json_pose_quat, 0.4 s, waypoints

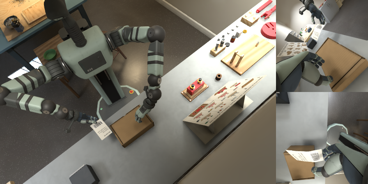R 412 -161 174, 57 73 -39, -43 -14 -89, 41, tips 13 14 104, 18 64 105, 3 71 105, -10 64 102. L 512 97 142, 1 1 -100, -11 99 1, 44, tips 13 -11 104, 18 -67 105, 4 -67 105, -11 -68 102. Base. Camera 903 20 1170, -46 11 -88, 49 86 -15
{"right": {"position": [0.412, -0.161, 0.174], "rotation": [0.541, -0.747, 0.369, -0.111], "gripper": 0.041, "thumb": [0.013, 0.014, 0.104], "index": [0.018, 0.064, 0.105], "middle": [0.003, 0.071, 0.105], "ring": [-0.010, 0.064, 0.102]}, "left": {"position": [0.512, 0.097, 0.142], "rotation": [0.004, -0.056, 0.998, 0.003], "gripper": 0.044, "thumb": [0.013, -0.011, 0.104], "index": [0.018, -0.067, 0.105], "middle": [0.004, -0.067, 0.105], "ring": [-0.011, -0.068, 0.102]}, "base": [0.000, 0.000, 0.000]}

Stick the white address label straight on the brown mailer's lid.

{"right": {"position": [0.425, -0.123, 0.190], "rotation": [0.540, -0.747, 0.370, -0.117], "gripper": 0.031, "thumb": [0.013, 0.020, 0.104], "index": [0.018, 0.055, 0.106], "middle": [0.004, 0.071, 0.105], "ring": [-0.010, 0.056, 0.102]}, "left": {"position": [0.519, 0.088, 0.139], "rotation": [0.006, -0.055, 0.998, 0.001], "gripper": 0.037, "thumb": [0.013, -0.015, 0.104], "index": [0.018, -0.063, 0.105], "middle": [0.004, -0.065, 0.105], "ring": [-0.011, -0.066, 0.102]}}
